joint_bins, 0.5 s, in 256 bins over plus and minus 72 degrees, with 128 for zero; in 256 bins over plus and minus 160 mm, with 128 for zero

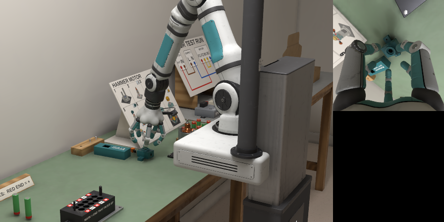R joints 17 20 132 -1 12 -105, 493 -130 930, 26 -8 -96, 3 100 -8, 67, tips 0 -42 147, 39 -13 146, 24 34 146, -25 33 146, -40 -13 147. Torso joints 722. Base. Camera -582 1463 1594, 50 -82 -27, -85 -52 0

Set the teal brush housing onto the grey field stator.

128 145 106 129 158 126 109 128 128 128 128 128 128 128 128 128 128 128 128 128 128 128 128 128 128 128
